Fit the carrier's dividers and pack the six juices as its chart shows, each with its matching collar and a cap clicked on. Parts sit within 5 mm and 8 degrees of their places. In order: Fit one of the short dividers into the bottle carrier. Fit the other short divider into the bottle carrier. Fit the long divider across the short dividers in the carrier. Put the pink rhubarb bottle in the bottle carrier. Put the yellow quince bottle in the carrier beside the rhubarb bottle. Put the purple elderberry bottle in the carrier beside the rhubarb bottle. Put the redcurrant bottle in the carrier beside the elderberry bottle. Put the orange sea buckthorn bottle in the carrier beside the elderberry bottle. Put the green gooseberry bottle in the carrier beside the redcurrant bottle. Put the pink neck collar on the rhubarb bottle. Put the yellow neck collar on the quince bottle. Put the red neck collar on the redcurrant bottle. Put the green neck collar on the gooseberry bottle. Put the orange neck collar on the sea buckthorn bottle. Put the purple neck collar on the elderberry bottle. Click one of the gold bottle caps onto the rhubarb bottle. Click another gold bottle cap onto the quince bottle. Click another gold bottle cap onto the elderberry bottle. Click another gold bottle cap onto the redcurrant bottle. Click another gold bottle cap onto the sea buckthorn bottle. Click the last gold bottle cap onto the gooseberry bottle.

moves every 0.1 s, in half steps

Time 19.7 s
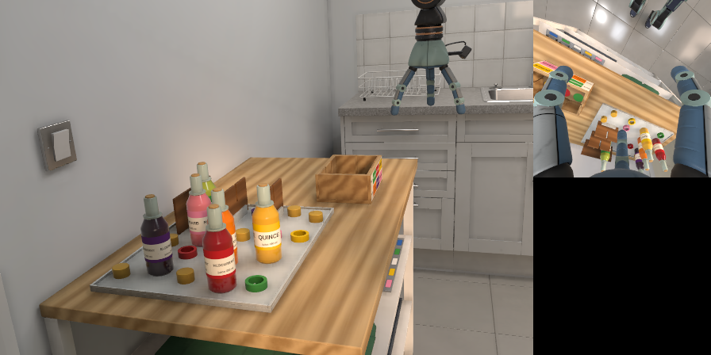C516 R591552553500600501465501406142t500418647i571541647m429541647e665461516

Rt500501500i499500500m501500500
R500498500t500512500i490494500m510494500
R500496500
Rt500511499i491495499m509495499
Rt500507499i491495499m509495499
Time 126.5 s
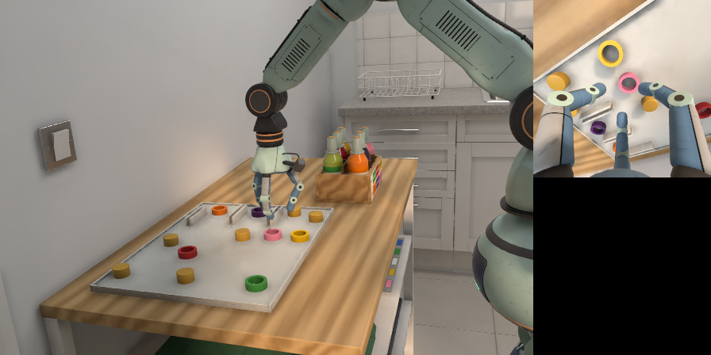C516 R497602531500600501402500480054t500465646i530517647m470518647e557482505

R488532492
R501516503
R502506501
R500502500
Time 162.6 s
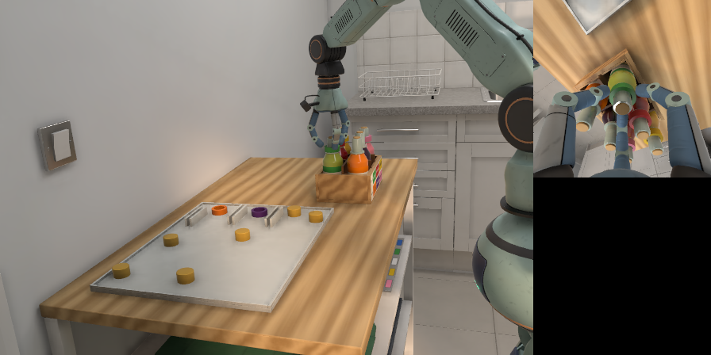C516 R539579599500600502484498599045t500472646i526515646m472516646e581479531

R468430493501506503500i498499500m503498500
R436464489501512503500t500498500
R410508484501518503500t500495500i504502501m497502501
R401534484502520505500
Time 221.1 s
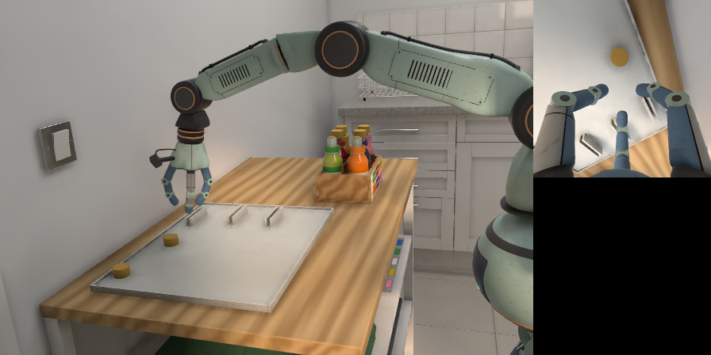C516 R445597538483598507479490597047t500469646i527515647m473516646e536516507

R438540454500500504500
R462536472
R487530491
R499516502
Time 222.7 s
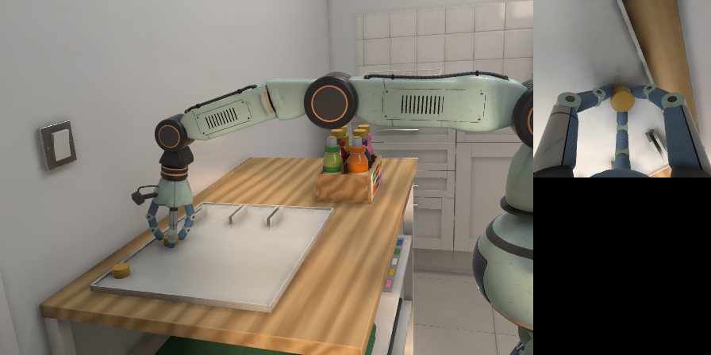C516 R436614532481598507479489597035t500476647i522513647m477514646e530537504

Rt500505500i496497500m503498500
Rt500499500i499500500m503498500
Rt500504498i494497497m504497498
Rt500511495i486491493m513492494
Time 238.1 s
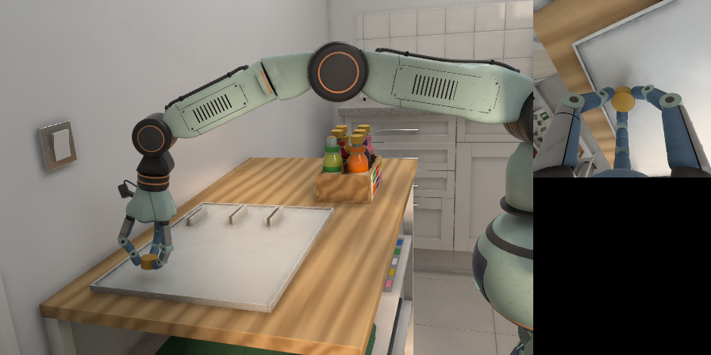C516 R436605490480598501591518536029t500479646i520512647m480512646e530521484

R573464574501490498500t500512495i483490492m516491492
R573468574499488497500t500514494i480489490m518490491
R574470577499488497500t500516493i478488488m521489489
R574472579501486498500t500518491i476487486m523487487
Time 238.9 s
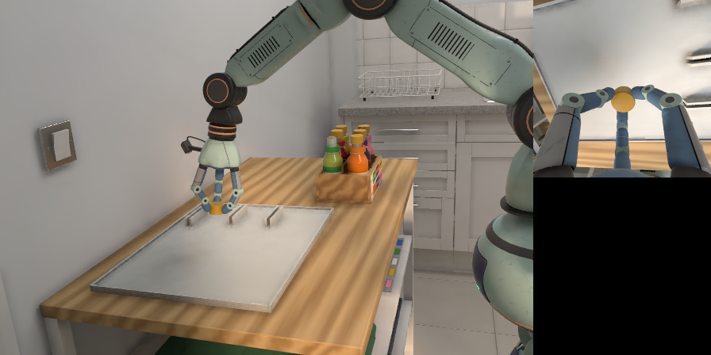C516 R468592524482598497583516554029t500480646i520512646m480512646e550488500

R573470578502484496500t500512495i481490491m518490491
R572470576502484496500t500514494i479489489m520489490
R572472576501484498500t500513495i481490491m518491491
R573470578499484497500t500512495i482491491m517491492
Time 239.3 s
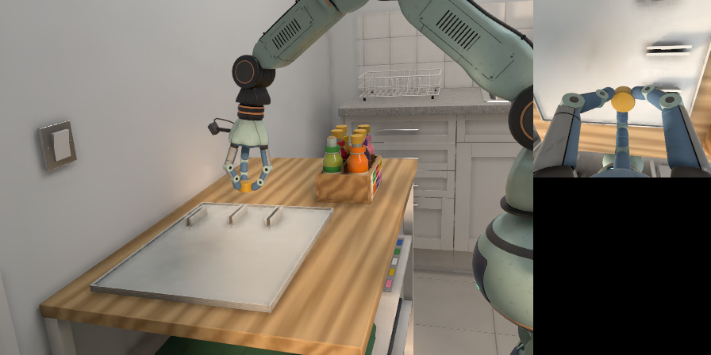C516 R484585540484599496576515564029t500479646i520512646m480512646e560480507

R574470579499484497500
R574472579501484498500t500513494i481490490m518491491
R571470578501484498500t500512495i482491492m517491492
R574470577501484498500
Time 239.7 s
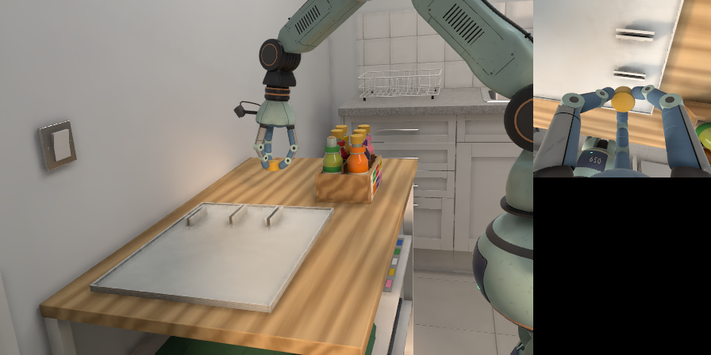C516 R500579558485599494567514572029t500479646i520512647m480512646e569476513

R573470578501484498500i481490491m518491491
R574472577501484498500i482490491m517491492
R572472576501486498500t500513494i480489489m519490490
R573470578498486499500t500512495i482491491m517491492
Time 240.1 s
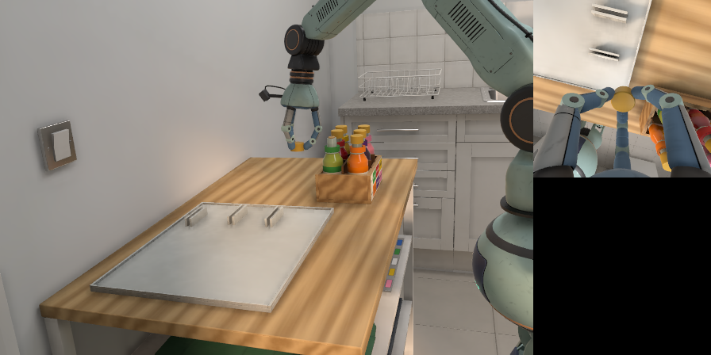C516 R516572575487599493559514580029t500479646i520512647m480512646e576474519

R571470578498486499500
R572472576501488498500
R572476576501490498500m517491491
R571480573501490498500
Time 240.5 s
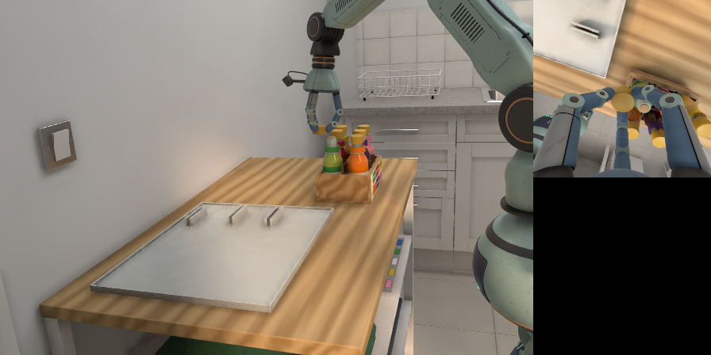C516 R532566592488599491551514585029t500479646i520512647m480512646e582475527

R563488567501492498500
R539504542500494500500
R514518516
R503514504
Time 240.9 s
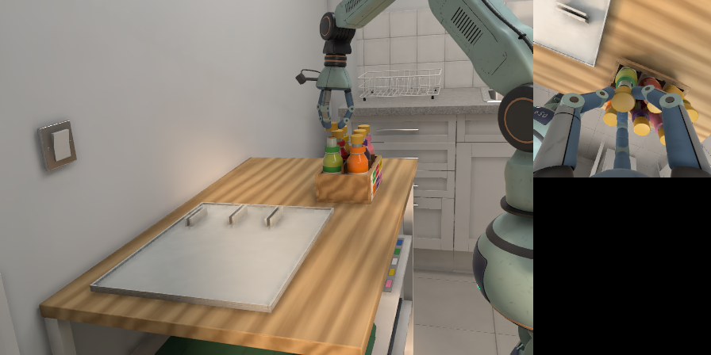C516 R540568600488599490548514586029t500479646i520512647m480512646e585478532

R500506500
Rm517492491
Rt500511495
hold
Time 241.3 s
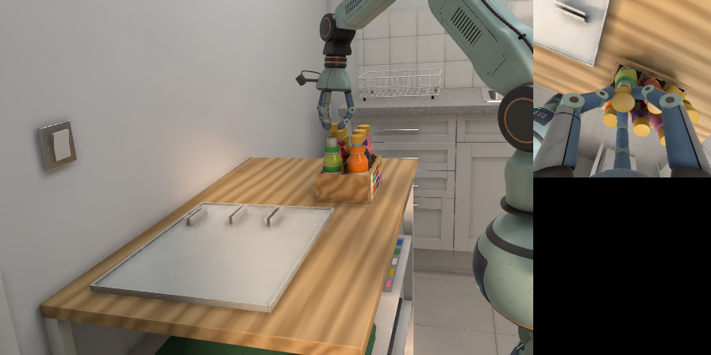C516 R540568600488599490548514586029t500479646i520512647m480512646e585478533

hold
R499512497504500497500
R499524497509500495500
R499528497
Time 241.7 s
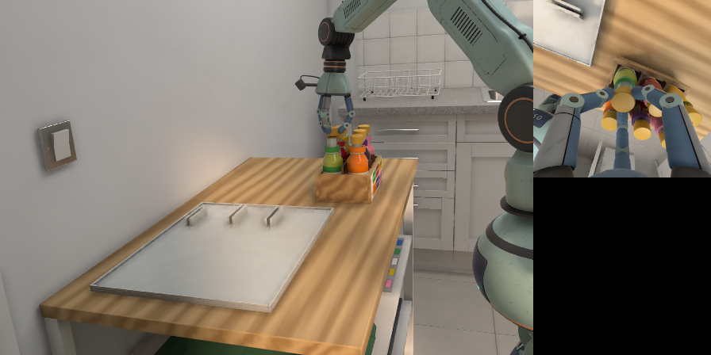C516 R540571599490599494548510587029t500479646i520512647m480512646e584477532

R498524499
R500514500
hold
hold
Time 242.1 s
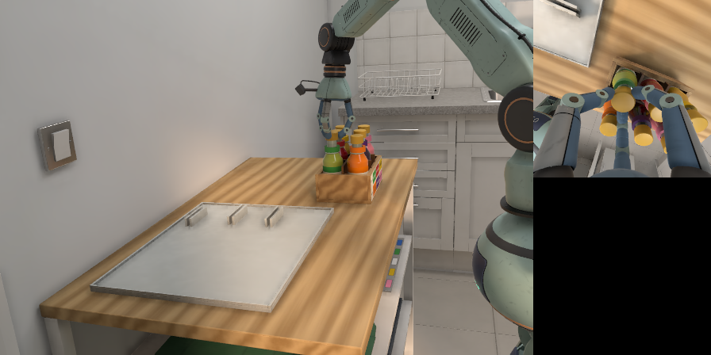C516 R540574599490599494548510587029t500479646i520512647m480512646e584478532

R500512500t500514494i479489489m520490490
R499524502t500520490i471485482m528486483
R499530502t500521489i470484481m529485482
R500528500t500523488i469484480m530484481
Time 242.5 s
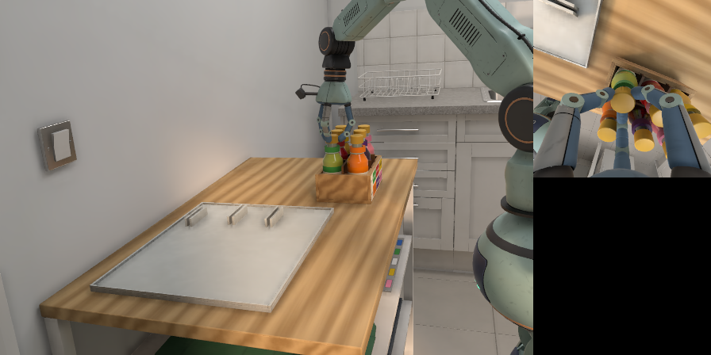C516 R540577599490599495548509587028t500480646i520511646m480511645e583479533

R500526500t500525486i466482476m533483477
Rt500529483i464479474m535480475
Rt500530481i463479471m536479473
Ri463479472
R498520499t500524487i470483481m529484482
R500508500t500508497i489494496m511494496
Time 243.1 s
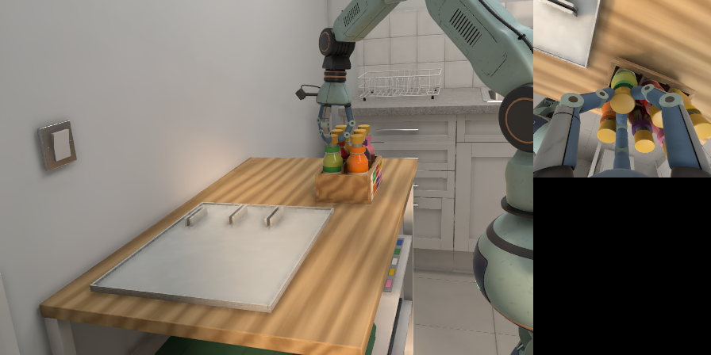C516 R540577599490599495548509587028t500479645i520511645m480511645e583479533

R500494500t500499500i501500500m499500500
R500494500t500497500i502501500m498501500
R500494500t500496500i504502500m496502500
R500488500t500493500i505503500m495503500
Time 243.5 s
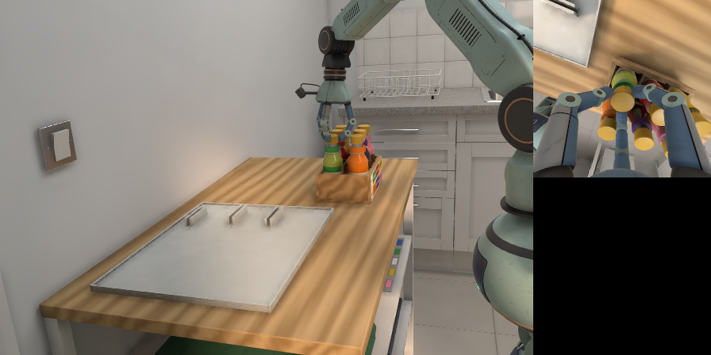C516 R540575599490599494548510587036t500475646i523512646m477512645e584479533

R500480500t500492500i506504500m493505500
R502470496501500498500t500483500i513509500m485509501
R507460490m489507501
R520456470502500496500m492505501
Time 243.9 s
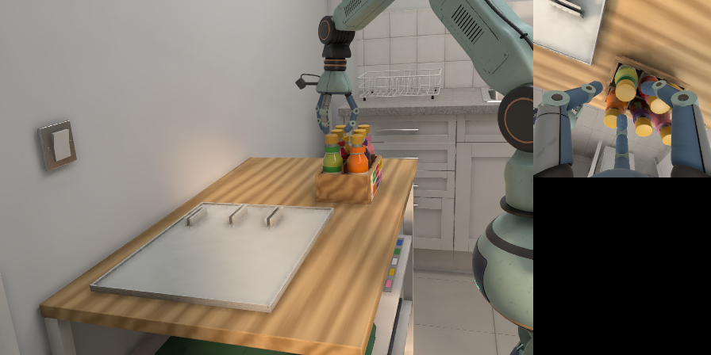C516 R541568598491599495549509587066t500459646i535520646m465520646e585476530

R536454446503500495500t500497500i504502500
R545458433504500493500
R549460428504500493500
R549464428504500493500
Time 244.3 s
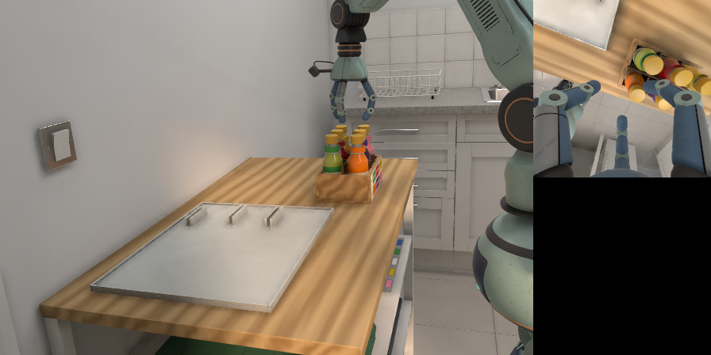C516 R551559583496600498549504587070t500457646i537521646m463521647e592465516

R548466430504500493500
R544472435504500493500
R539478444501500494500
R527490460500500496500
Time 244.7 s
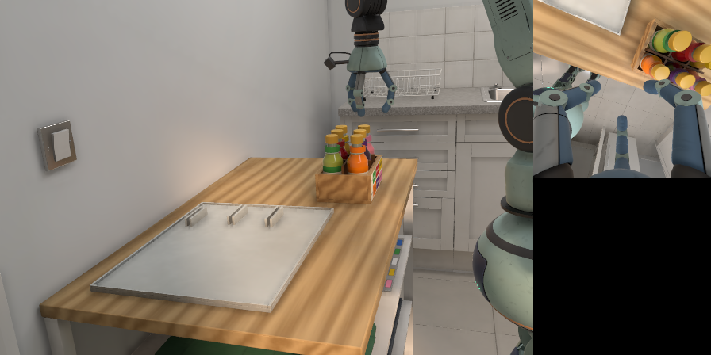C516 R560553570499600501549499587070t500457646i537521646m463521647e600457501

R516500477
R507504490
hold
hold
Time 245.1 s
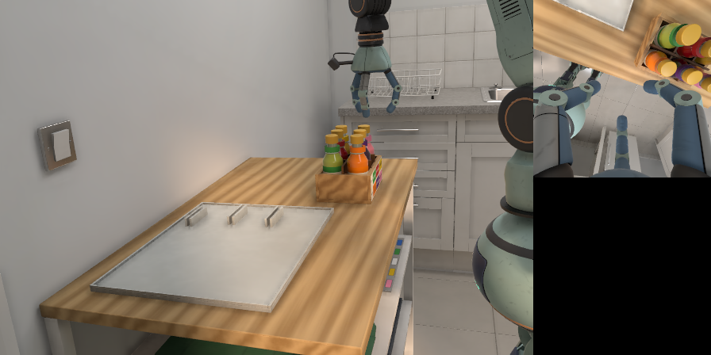C516 R561554568500600501549499587070t500457646i537521646m463521647e601456498

hold
hold
hold
hold
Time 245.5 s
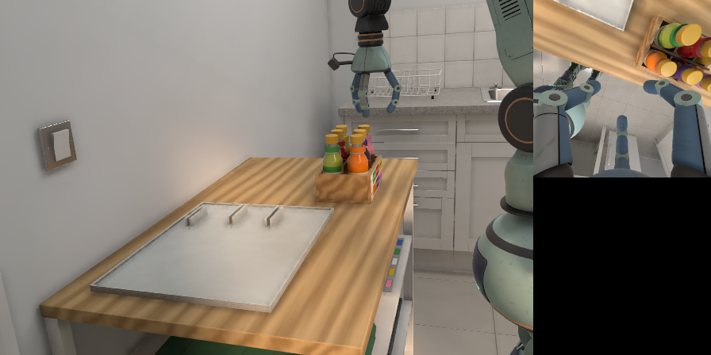C516 R561554568500600501549499587070t500457646i537521646m463521647e601456498

hold
hold
hold
hold
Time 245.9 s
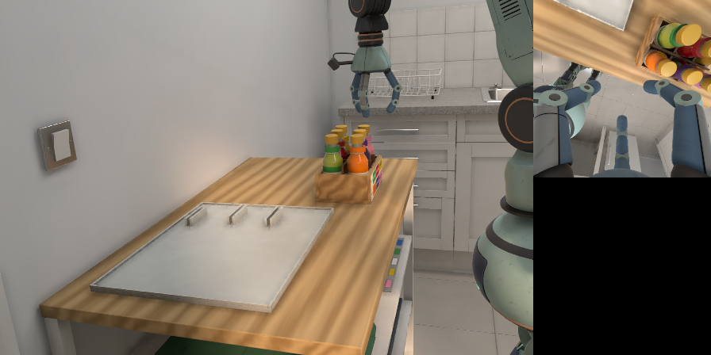C516 R561554568500600501549499587070t500457646i537521646m463521647e601456498

done
